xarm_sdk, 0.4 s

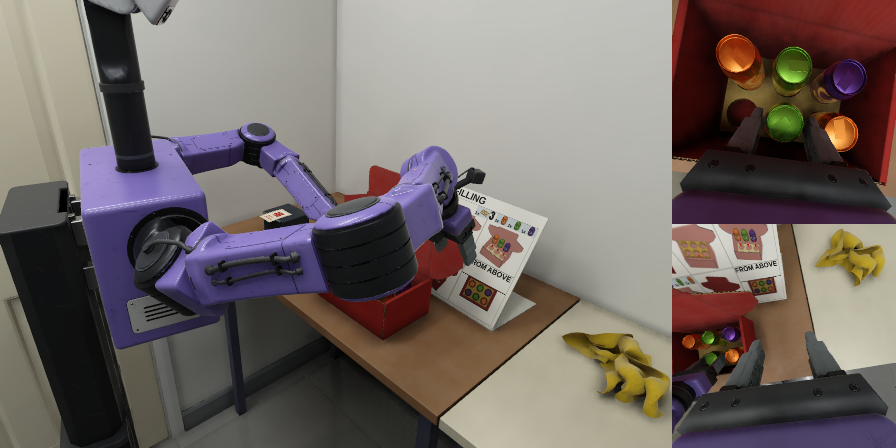R 580 -228 1134, 49 10 -86, 21 -98 0, 58. L 522 19 930, 44 10 -89, 23 -97 0, 58. Base. Camera 10 -817 1565, 42 80 -43, 89 -46 1
right.set_servo_cartesian([579.7, -228.0, 1133.8, -179.9, -30.1, 11.8])
right.set_gripper_position(525)
left.set_servo_cartesian([521.6, 19.3, 930.3, -179.9, -26.7, 13.2])
left.set_gripper_position(524)
base.move(0.0, 0.0, 0.0)

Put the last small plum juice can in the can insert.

right.set_servo_cartesian([579.5, -227.9, 1134.0, -179.9, -30.1, 11.8])
left.set_servo_cartesian([513.1, 43.4, 992.4, -180.0, -26.7, 13.7])
base.move(-0.2, 0.0, 0.0)
